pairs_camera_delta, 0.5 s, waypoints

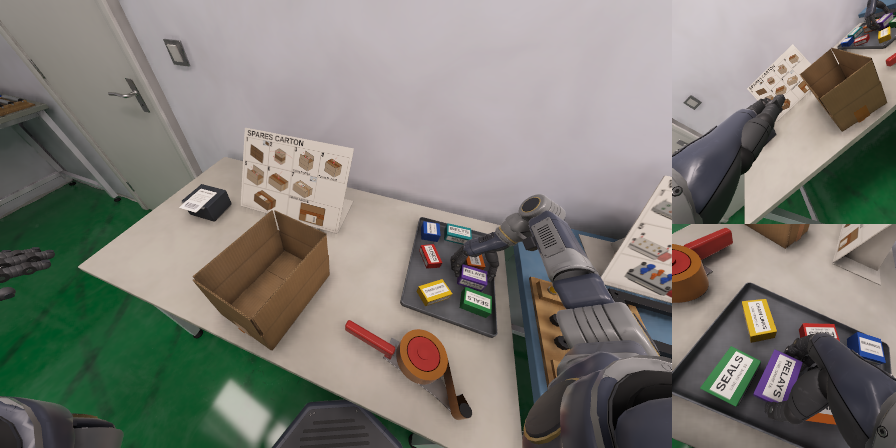R 406 150 704, 8 90 43, -90 -12 42, 64, tips 15 10 125, 21 88 126, 4 90 125, -12 85 122, -27 85 110. L -513 145 362, 14 50 86, -51 78 -37, 30, tips 56 -104 74, 27 -144 97, 4 -153 102, -18 -145 97, -40 -123 85. Base. Head -3 47. Camera 1426, 0 -68 -73

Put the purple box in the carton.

R: position x=-36 y=-79 z=-89 rotation rx=+0.2 ry=+8.6 rz=+8.9 grip=-14 thumb thumb_x=+0 thumb_y=+27 thumb_z=-5 index index_x=-1 index_y=-17 index_z=-1 middle middle_x=+1 middle_y=-12 middle_z=-2 ring ring_x=+0 ring_y=-4 ring_z=+0 little little_x=+0 little_y=-1 little_z=+0 | L: position x=+0 y=+0 z=+0 grip=-1 thumb thumb_x=-1 thumb_y=+0 thumb_z=+0 index index_x=+0 index_y=+1 index_z=+1 middle middle_x=+0 middle_y=+0 middle_z=+0 little little_x=+0 little_y=+0 little_z=+0 | base forward=+0 left=+0 turn_left=+0.0
